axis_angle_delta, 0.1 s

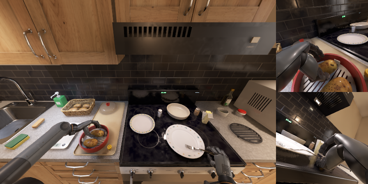R 602 -241 28, 80 17 -57, 58 -5 81, 23, tips 18 28 123, 25 66 125, 6 67 125, -14 67 121. L 406 495 65, 26 -46 -85, -97 -16 -20, 53, tips 15 -12 123, 27 -81 125, 6 -81 125, -16 -81 121. Base. Camera 132 38 641, 79 36 -50, 41 -91 0

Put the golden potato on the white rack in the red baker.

right position: -1.1 0.0 -0.1; gripper: 2.5; thumb: 0.0 -0.2 0.0; index: 0.0 0.1 0.0; middle: 0.0 0.0 0.0; ring: 0.0 0.0 0.0
left position: 0.0 0.4 3.5; rotation: 0.05 -0.81 -0.58 0.1; gripper: 5.3; thumb: 0.1 0.0 0.1; index: 0.0 0.0 0.0; middle: 0.0 0.0 0.0; ring: 0.0 0.0 0.0
base: 0.0 0.0 0.0
